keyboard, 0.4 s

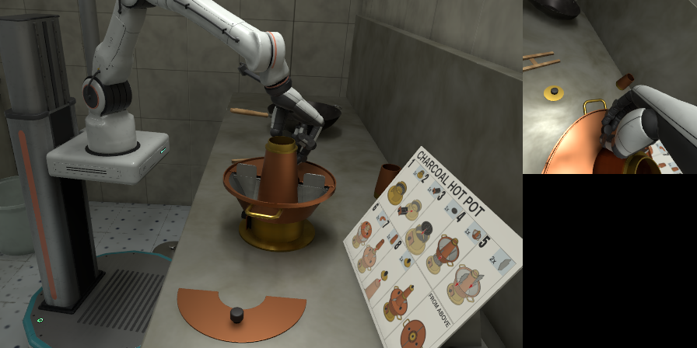R 85 419 1038, -12 99 -11, 86 16 49, 16, tips 22 48 176, 34 85 178, 9 84 178, -14 61 79, -31 60 72. Base. Camera 593, 2 41 91, 100 -4 0

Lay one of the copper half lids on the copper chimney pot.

> z10 thumb -2 -28 7 index 3 17 4 middle 0 17 5 ring 1 -1 2 little 0 0 1
